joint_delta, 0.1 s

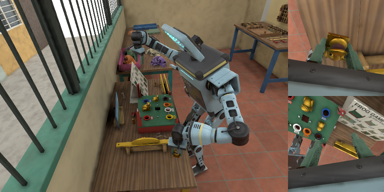R joints 144 60 -87 106 -64 115 32, 402 -330 458, 0 0 -100, 34 -94 0, 66. L joints 89 68 -86 113 -105 78 -82, 421 350 83, 0 0 -100, 78 -62 0, 42. Torso joints 445. Base. Camera 800 962 1065, -24 -78 -58, -93 36 -8

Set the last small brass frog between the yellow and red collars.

R489539499538493492505472 L517501515522515530535490 B500500500
